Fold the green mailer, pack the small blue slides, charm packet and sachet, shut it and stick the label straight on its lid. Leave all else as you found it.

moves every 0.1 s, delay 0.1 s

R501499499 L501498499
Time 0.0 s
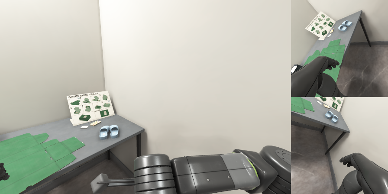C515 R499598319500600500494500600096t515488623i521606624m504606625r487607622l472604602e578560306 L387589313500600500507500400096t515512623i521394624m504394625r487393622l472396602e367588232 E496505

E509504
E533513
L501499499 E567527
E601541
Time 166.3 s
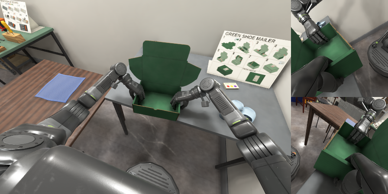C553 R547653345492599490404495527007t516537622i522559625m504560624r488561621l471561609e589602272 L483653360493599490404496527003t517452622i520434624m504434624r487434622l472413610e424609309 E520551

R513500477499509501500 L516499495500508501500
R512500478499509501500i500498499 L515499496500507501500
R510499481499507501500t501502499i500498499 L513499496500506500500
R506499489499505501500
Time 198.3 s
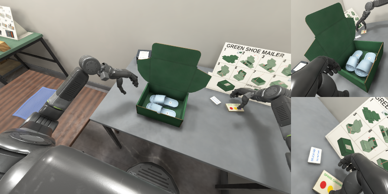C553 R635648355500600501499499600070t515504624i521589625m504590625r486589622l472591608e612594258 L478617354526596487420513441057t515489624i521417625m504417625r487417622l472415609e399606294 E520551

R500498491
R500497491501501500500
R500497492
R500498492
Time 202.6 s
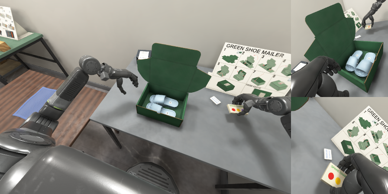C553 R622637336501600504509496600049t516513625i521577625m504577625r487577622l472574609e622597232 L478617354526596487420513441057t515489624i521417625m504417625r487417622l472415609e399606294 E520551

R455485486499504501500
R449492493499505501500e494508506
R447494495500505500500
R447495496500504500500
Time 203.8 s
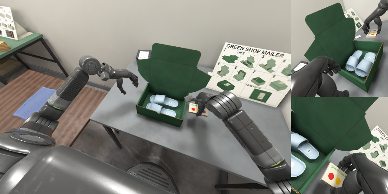C553 R562628331501600502526497596049t515513625i521577625m504577625r487577622l472574609e602611250 L478617354526596487420513441057t515489624i521417625m504417625r487417622l472415609e399606294 E520551

R455501526500505500500e461501536
R454501526501505500500e458499533
R457501524501504500500
R474500514
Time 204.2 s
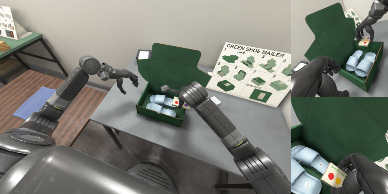C553 R543629342501600502533498594049t515513625i521577625m504577625r487577622l472574609e586611265 L478617354526596487420513441057t515489624i521417625m504417625r487417622l472415609e399606294 E520551

R491500504
hold
R502499498
hold
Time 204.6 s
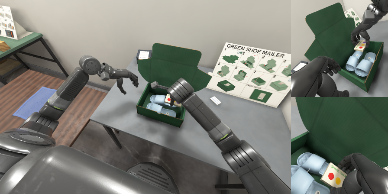C553 R536630346501600502534497594049t515513625i521577625m504577625r487577622l472574609e580611269 L478618354526596487420513441057t515489624i521417625m504417625r487417622l472415609e400606293 E520551

hold
hold
R501499499
hold
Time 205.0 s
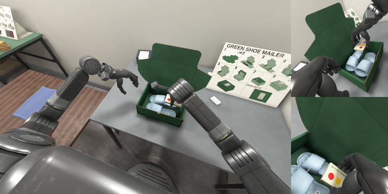C553 R536630346501600503534497594049t515513625i521577625m504577625r487577622l472574609e580611269 L478617354526596487420514441057t515489624i521417625m504417625r487417622l472415609e400606294 E520551

hold
hold
R502515499
R503531499
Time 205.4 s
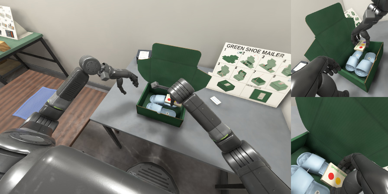C553 R536630346501600503534497594049t515513625i521577625m504577625r487577622l472574609e580611269 L478617354526596487420513441057t515489624i521417625m504417625r487417622l472415609e400606294 E520551

R504540499499501500500t498515498r501497499
R504536500
R503529500
R501520499
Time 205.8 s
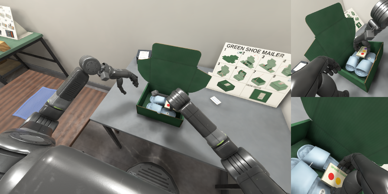C553 R537646346501600502535498594049t514513624i521577625m504578625r488577622l472574609e580615264 L478617354526596487420513441057t515489624i521417625m504417625r487417622l472415609e399606294 E520551

R500509499
hold
hold
Rt500516498r500497500
Rt500512499i500494500m500497500r500498500
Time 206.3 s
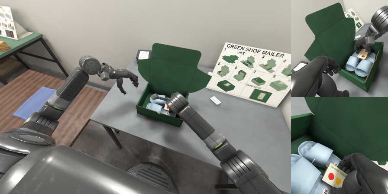C553 R537649346501600502535498594049t514512624i521577625m504577625r488577622l472574609e579617262 L478617354526596487420514441057t515489624i521417625m504417625r487417622l472415609e400606294 E520551

Rt500504500i500498500m500499500r500499500
Rt500499500i500501500m500501500r500501500l500501500
Rt500499500m500501500l500502500
Rt500499500i500502500m500502500r500502500l500503500
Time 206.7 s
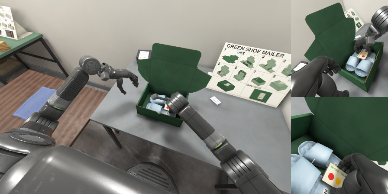C553 R537649346501600502535498594052t515511625i521578626m504578626r487578622l472574609e579617262 L478617354526596487420513441057t515489624i521417625m504417625r487417622l472415609e400606294 E520551

Rt500498500i500502500m500503500r500503500l500503500
Rt500495500i500506500m500506500r500507500l500507500
Ri500507500m500507500r500507500l500512500
Rt500498500
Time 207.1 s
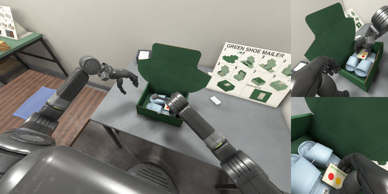C553 R537649346501600502535498594058t514508625i521581626m504582626r487582622l472579610e579617262 L478617354526596487420513441057t515489624i521417625m504417625r487417622l472415609e400606294 E520551

hold
R501498499
R501492499e504496503
R501484499
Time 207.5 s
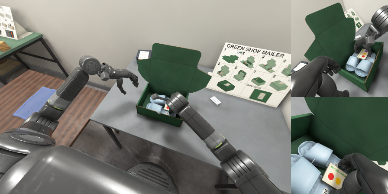C553 R537649346501600502535498594065t514506625i521586626m504587626r487587622l472589609e579617262 L478617354526596487420513441057t515489624i521417625m504417625r487417622l472415609e400606294 E520551

R500475500
R500468500
R500461499
R502457497500499500500
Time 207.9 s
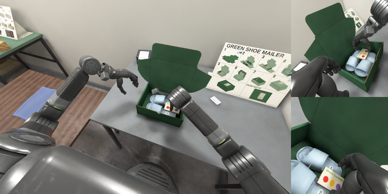C553 R537639346501600502535498594065t514506625i521586626m504587626r487587622l472589609e580614265 L478617354526596487420513441057t515489624i521417625m504417625r487417622l472415609e400606294 E520551

R508460488500495500500
R517468478501490500500e527493493
R527478470501486500500e539496479
R536486468501484501500e545496469
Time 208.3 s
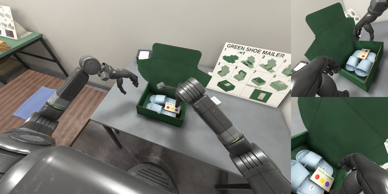C553 R540625342501600503528497596065t514506625i521586626m504587626r487587622l472589609e586610266 L478617354526596487420514441057t515489624i521417625m504417625r487417622l472415609e400606293 E520551

R544493473500483501500
R550498481500484500500
R554499485500485500500
R554500486500485500500
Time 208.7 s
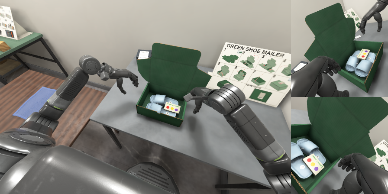C553 R560621331500600504503496600065t514506625i521586626m504587626r487587622l472589609e604607252 L478617354526596487420514441057t515489624i521417625m504417625r487417622l472415609e399606294 E520551

R554499486500485500500
R554500487500485500500
R550502493500486501500
R546506503500487501500
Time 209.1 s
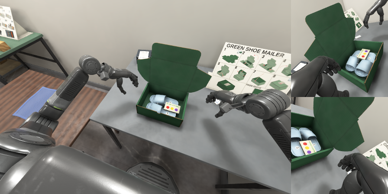C553 R581621326499600504482496598065t514506625i521586626m504587626r487587622l472589609e619600236 L478617354526596487420514441057t515489624i521417625m504417625r487417622l472415609e399606294 E520551

R537512520500490500500
R530517535500492500500
R524521542499492500500
R525521544500493499500
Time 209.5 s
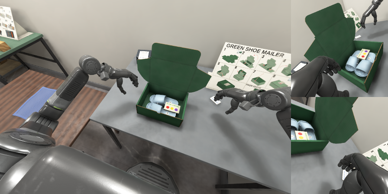C553 R596627336497600504468495595065t514506625i521586626m504587626r487587622l472589609e621597235 L478617354526596487420513441057t515489624i521417625m504417625r487417622l472415609e399606294 E520551

R525521543500493499500
R525520543500493499500
R523518539500493499500
R520517535500494499500
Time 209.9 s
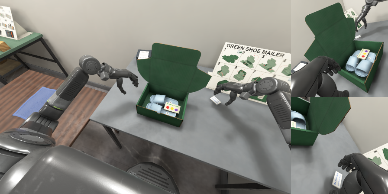C553 R607636354497600503458496591065t514506625i521586626m504587626r487587622l472589609e614596252 L478617354526596487420513441057t515489624i521417625m504417625r487417622l472415609e399606294 E520551

R515513527500496499500
R507506514500498499500
R501501503
hold
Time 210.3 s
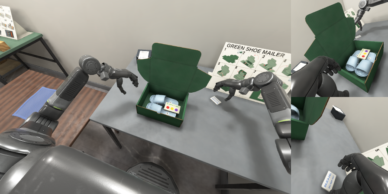C553 R612640362497600502454497589065t514506625i521586626m504587626r487587622l472589609e606590267 L478617353526596487420513441057t515489624i521417625m504417625r487417622l472415609e399606293 E520551

hold
hold
R499511500500499499500t501498500i500502500m500502500r500503500l500503499
R499522500500498499500t501494500i500507500m500507500r500507500l500506498
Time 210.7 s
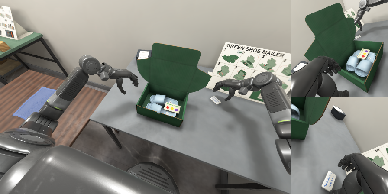C553 R612641363498600502454497589065t514506625i521587626m504587626r487587622l472589609e606590267 L478617354526596487420513441057t515489624i521417625m504417625r487417622l472415609e399606294 E520551

R498525499l500506498
R499520499500499500500
R499515499t500498500
R500513499
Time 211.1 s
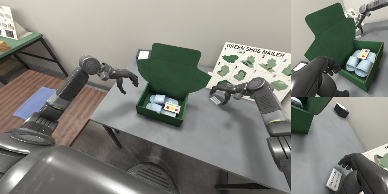C553 R611650363499600502452498588077t515501625i521593626m504594626r487593622l472595607e603592269 L478617354526596487420513441057t515489624i521417625m504417625r487417622l472415609e399606293 E520551

R500512500
R500511500
R500506500
R500502499
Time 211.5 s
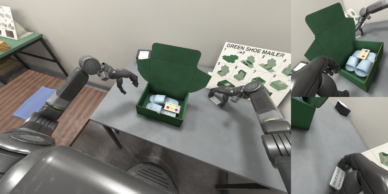C553 R611656363499600502452498588079t515500625i521593626m504594626r487594622l472595607e600592271 L478617354526596487420513441057t515489624i521417625m504417625r487417622l472415609e399606293 E520551

hold
Rt500504500i500499500m500499499
Rt500509501i499496501m500498500r500495500l500496502
Rt500513501i499494501m500497500
Ri500495500m500497500r500495500l500496502
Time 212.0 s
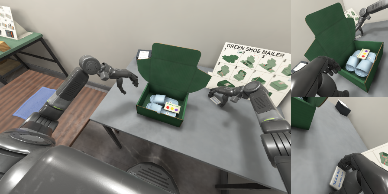C553 R611656363499600502452498588075t515501625i521591626m504593625r487591622l472593608e600592272 L478617354526596487420513441057t515489624i521417625m504417625r487417622l472415609e399606294 E520551

Rt500508500
Rt500506500m500498500r500498500l500498501
Rt500506500i500498500m500497500r500497500l500497500
R500499499500500500500t500507500i500497500m500497500r500496500l500497500
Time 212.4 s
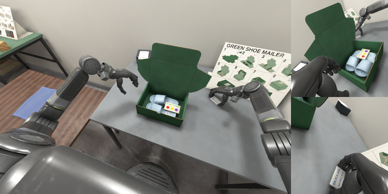C553 R611655363499600502452498588065t515508625i521587626m504590625r487587622l472588609e600592272 L478617354526596487420513441057t515489624i521417625m504417625r487417622l472415609e399606294 E520551

Rm500497500
Rt500506499i500497500m500497500r500496500l500498500
Rt500505499i500495500m500496500r500496500l500497500
Rt500506499i500494499m500496500r500496500l500496500
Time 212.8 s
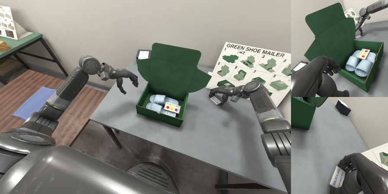C553 R611655363499600501452499588058t515512625i521585626m504586625r487584622l472585609e600592272 L478617354526596487420513441057t515489624i521417625m504417625r487417622l472415609e399606293 E520551

Rt500507499i500494499m500496499r500499500l500496500
R500500499t500509499i500494499r500499500
Rt500510499m500498500r500499500
R500501499t500512499i500493500m500496500l500498500
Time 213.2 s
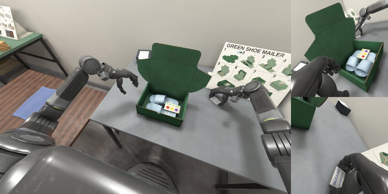C553 R611655363499600501452498588054t515513624i521582625m504583625r487582622l472580610e600592272 L478617354526596487420513441057t515489624i521417625m504417625r487417622l472415609e399606293 E520551

Rr500498500l500498500
Rt501511499m500496500l500498500
Rt501512499i500493500m500496500l500498500
hold
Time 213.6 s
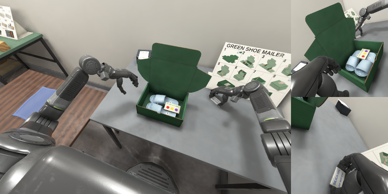C553 R611655363499600501452499588052t515513624i521581625m504581625r487581622l472578610e600592272 L478617354526596487420513441057t515489624i521417625m504417625r487417622l472415609e399606294 E520551

hold
R500492499r500498499l500499500
R500484498
R497479490501503500500t500512498i499493499m500496499
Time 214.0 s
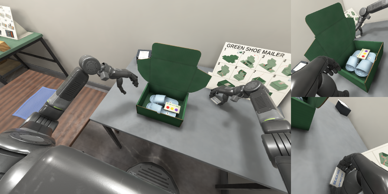C553 R611655363499600501452499588051t515514624i521580626m504581625r487580622l472577609e600592272 L478617354526596487420513441057t515489624i521417625m504417625r487417622l472415609e399606294 E520551

R492479480500505500500
R490480473500507500500
R487476469500508500500
R484473464500509501500
